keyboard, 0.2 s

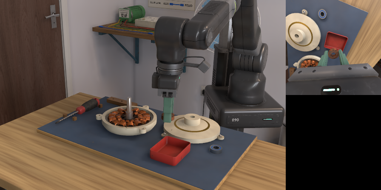R 72 398 892, -1 100 1, -18 1 -98, 34. Camera 529, 0 36 93, 100 -1 0

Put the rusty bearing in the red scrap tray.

> d5 f29 s7 x12
